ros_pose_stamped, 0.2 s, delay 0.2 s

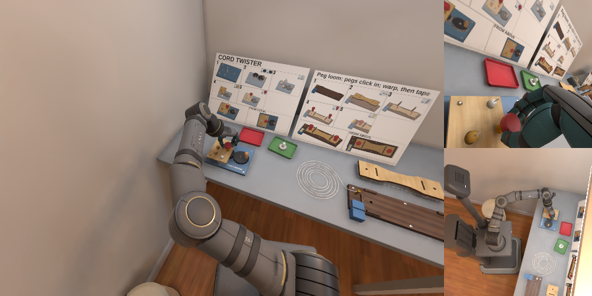R 490 206 76, 0 0 -100, 42 -91 0, 23, tips 13 21 104, 20 57 105, 5 56 105. Base. Head 7 50. Camera 16 170 617, 64 8 -76, 13 -99 0
pose: {position: {x: 0.4905, y: 0.2062, z: 0.0759}, orientation: {x: -0.977, y: -0.214, z: 0.002, w: 0.000}}
gripper: {position: 0.0233}
thumb: {thumb_x: 0.0126, thumb_y: 0.0209, thumb_z: 0.1042}
index: {index_x: 0.0201, index_y: 0.0573, index_z: 0.1053}
middle: {middle_x: 0.0053, middle_y: 0.0563, middle_z: 0.1051}
base: {forward: 0.0000, left: 0.0000, turn_left: 0.000}
head: {pan: 0.129, tilt: 0.868}

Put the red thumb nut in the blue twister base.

pose: {position: {x: 0.4910, y: 0.2063, z: 0.0798}, orientation: {x: -0.958, y: -0.286, z: 0.002, w: -0.001}}
gripper: {position: 0.0087}
thumb: {thumb_x: 0.0143, thumb_y: 0.0355, thumb_z: 0.1006}
index: {index_x: 0.0191, index_y: 0.0492, index_z: 0.1032}
middle: {middle_x: 0.0052, middle_y: 0.0505, middle_z: 0.1036}
base: {forward: 0.0000, left: -0.0001, turn_left: 0.000}
